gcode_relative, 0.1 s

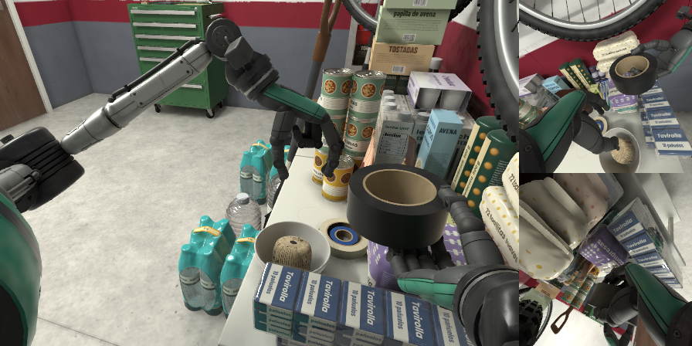R 597 152 278, 56 80 22, 13 18 -98, 39, tips 15 17 124, 21 76 126, 4 67 125, -12 63 121, -28 67 109. L 540 332 263, -5 -27 -96, -91 42 -7, 53, tips 15 -13 125, 24 -80 126, 7 -80 126, -10 -40 66, -21 -39 59. Camera 279 3 507, 41 75 -52, 88 -48 0

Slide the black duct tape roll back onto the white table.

T1 G91 G1 X0.0 Y0.0 Z0.0 A0.0 B0.0 C0.0 S24.7
T2 G91 G1 X-1.5 Y-9.2 Z20.8 A1.0 B-2.0 C2.1 S45.5
T2 M100 (index) 0.0 1.4 0.4
